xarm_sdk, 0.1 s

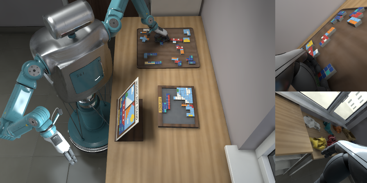R 474 -329 230, 0 0 -100, 100 0 0, 96, tips 15 -12 123, 21 106 124, 4 106 125. L 84 642 8, 0 0 -100, -61 -79 0, 11, tips 17 -27 107, 18 -62 108, 6 -44 74. Base. Camera 1015 -354 1299, -45 36 -82, 65 76 -2
right.set_servo_cartesian([473.7, -329.5, 230.2, 180.0, 0.0, 90.0])
right.set_gripper_position(850)
right.move_thumb(15.0, -12.0, 123.1)
right.move_index(21.2, 105.6, 124.3)
right.move_middle(4.0, 106.3, 125.3)
left.set_servo_cartesian([83.8, 642.0, 7.9, -179.9, 0.2, -37.4])
left.set_gripper_position(96)
left.move_thumb(17.2, -26.8, 106.7)
left.move_index(18.1, -61.8, 108.4)
left.move_middle(6.2, -43.5, 74.0)
base.move(0.0, 0.0, 0.0)

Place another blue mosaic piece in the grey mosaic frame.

right.set_servo_cartesian([473.9, -329.7, 230.1, 180.0, 0.0, 90.0])
left.set_servo_cartesian([83.6, 641.8, 7.8, -179.9, 0.2, -37.4])
left.set_gripper_position(0)
left.move_thumb(18.2, -37.8, 102.7)
left.move_index(19.1, -54.8, 103.4)
left.move_middle(6.2, -43.5, 71.0)
base.move(-0.1, 0.0, 0.0)
